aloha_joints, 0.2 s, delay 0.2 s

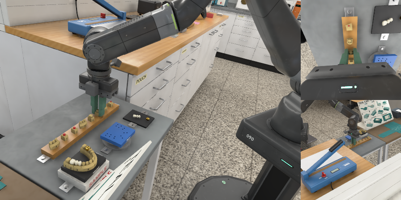R joints 28 62 56 0 61 -63, 604 -362 33, 0 0 -100, -57 82 0, 15. Torso joints 410. Camera 826 195 429, -53 -69 -49, -83 53 14
[0.487, 1.087, 0.984, 0.002, 1.072, -1.095, 0.14, 0.410]

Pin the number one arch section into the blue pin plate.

[0.485, 1.054, 0.979, 0.002, 1.111, -1.079, 0.00, 0.410]
